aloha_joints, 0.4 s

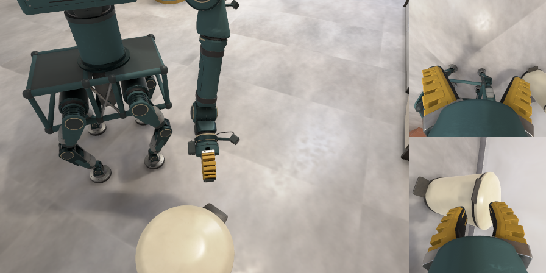R joints 37 104 -32 69 71 -48 -80, 260 -590 406, -19 -84 -50, -11 -49 86, 42. L joints -32 87 -16 92 -5 12 35, 461 -59 550, 0 0 -100, 0 -100 0, 87. Torso joints 24. Camera 109 -1012 1055, 21 65 -73, 95 -31 0
[-0.567, 1.519, -0.285, 1.605, -0.080, 0.202, 0.606, 1.00, 0.648, 1.809, -0.567, 1.212, 1.243, -0.840, -1.390, 0.48, 0.024]

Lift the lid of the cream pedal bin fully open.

[-0.566, 1.519, -0.285, 1.605, -0.080, 0.201, 0.606, 1.00, 0.751, 1.873, -0.595, 1.023, 1.255, -0.804, -1.483, 0.46, 0.024]
